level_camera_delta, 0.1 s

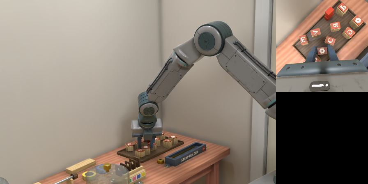R 7 644 1643, -5 88 48, 99 0 11, 36. Camera 686, -1 25 97, 100 3 0

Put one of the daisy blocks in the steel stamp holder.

R499506500500500500500
